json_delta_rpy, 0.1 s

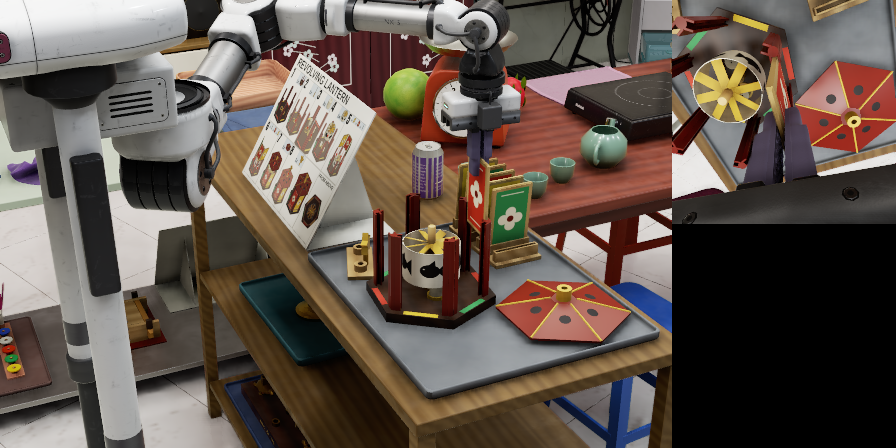R 735 32 226, 0 0 -100, 99 -11 0, 4. Base. Camera -50 -1342 894, 33 84 -44, 93 -38 -2

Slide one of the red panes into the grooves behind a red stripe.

{"arm": {"position": {"x": 0.2, "y": 0.3, "z": -18.4}, "grip": 0.00}}
